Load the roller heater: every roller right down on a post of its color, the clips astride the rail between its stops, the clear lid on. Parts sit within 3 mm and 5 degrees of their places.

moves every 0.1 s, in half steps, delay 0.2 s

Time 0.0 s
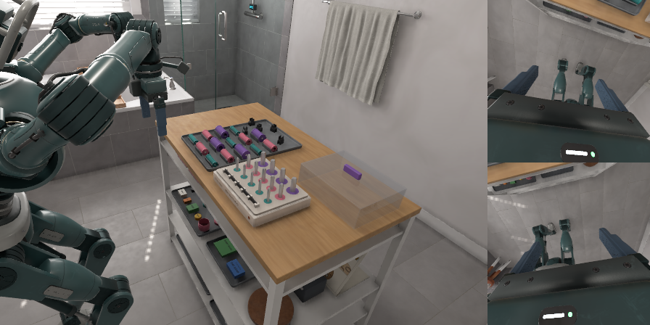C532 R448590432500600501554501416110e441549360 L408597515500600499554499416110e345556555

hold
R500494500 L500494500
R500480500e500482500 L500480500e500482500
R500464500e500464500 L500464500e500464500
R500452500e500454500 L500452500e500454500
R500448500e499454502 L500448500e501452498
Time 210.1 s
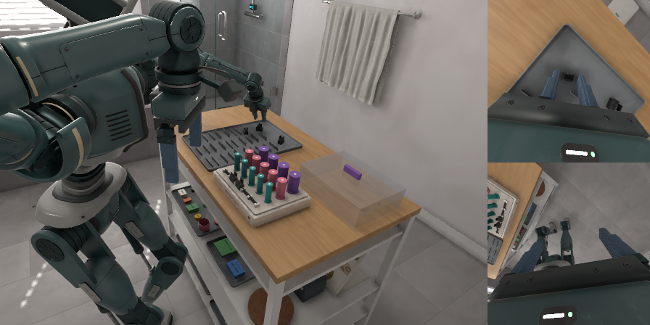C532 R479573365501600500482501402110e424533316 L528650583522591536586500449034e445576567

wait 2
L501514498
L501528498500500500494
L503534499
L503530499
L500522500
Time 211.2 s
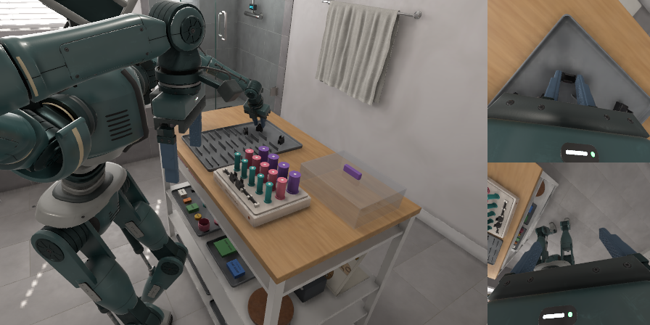C532 R479573365501600500482501402110e424533316 L528657582521591536586500449028e448576566

hold
L500500500500500500472
hold
hold
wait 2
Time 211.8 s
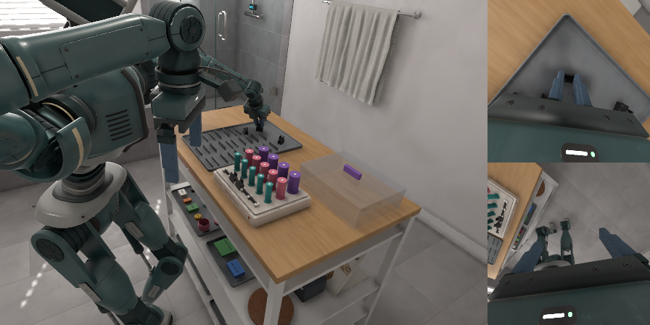C532 R479573365501600500482501402110e424533316 L528658582522591536586500449018e448576566

hold
L500488500
L500472500
L499454497
L499446490
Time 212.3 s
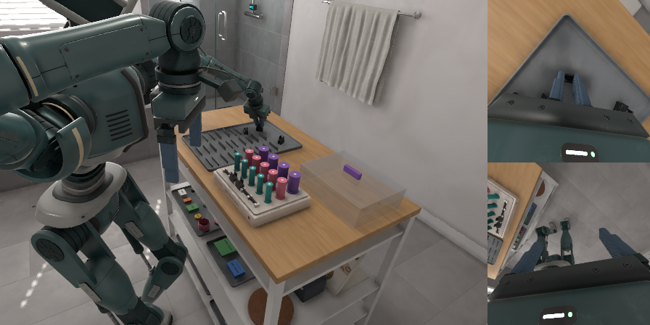C532 R479574365501600500482501402110e424533316 L528657582522591536586500449017e448576566

L498444470500502500500
L494448446500504500500
L491454421501506498500
L487458404500508500500
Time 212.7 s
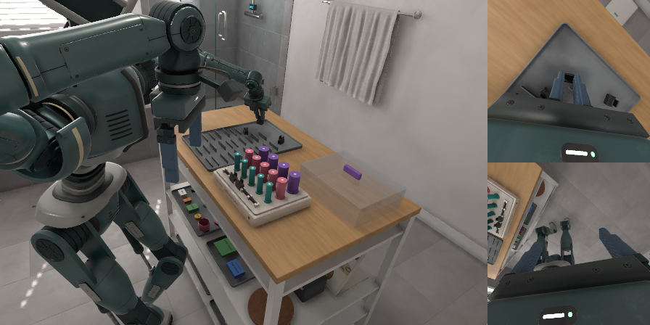C532 R479573365501600500482500402110e424533316 L527644578522591536585500448017e443575567

L487462397500510500500
L487464393500512500500
L488468391500512500500
L489470394499512502500
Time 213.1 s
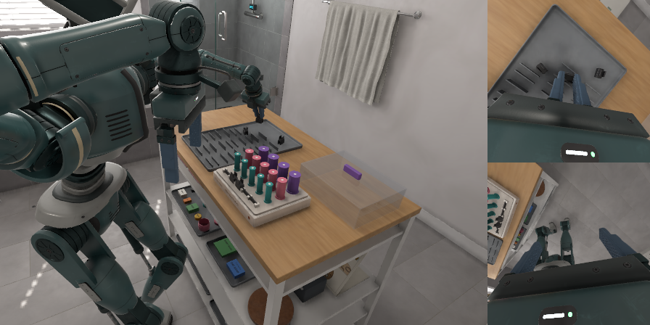C532 R479573365501600500482500402110e424533316 L525636560525590535582500443017e442575567

L489474394497512501500
L487476393497512501500
Re502500501 L486480394500512500500e556484478
L487482393500512500500e565480472
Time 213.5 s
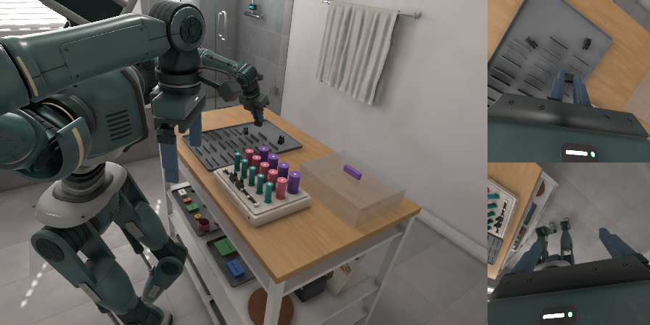C532 R479574365501600500482500402110e424532316 L522630536528590532576500435017e449574566

L488482395500512500500e569482465
L486488394499512502500e573484459
L488490395500512500500e576482451
L489492394500512500500e577482445
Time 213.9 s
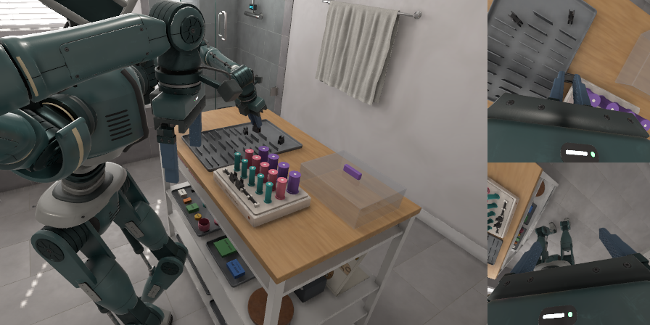C532 R479573365501600500482500402110e424532316 L519625513530590530570500429017e462571560

L487496393498512499500e575486436
L487500393497512501500e573486425
L488504395499514502500
L488504395500514500500
